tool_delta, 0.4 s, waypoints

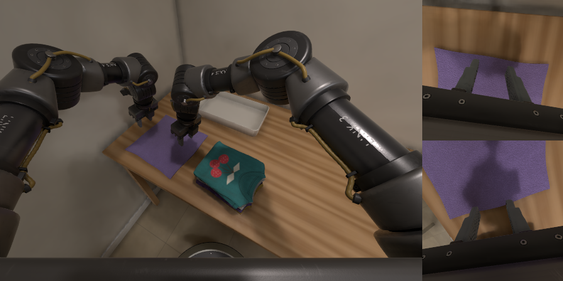R -103 544 432, -15 99 8, 64 3 77, 45. L -302 561 549, -28 95 15, 61 5 79, 46. Base. Head 0 52. Camera 645, 0 79 61, 100 0 0

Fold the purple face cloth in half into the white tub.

R492495557500503486500 L492504539501503489500 B500500500 E500500
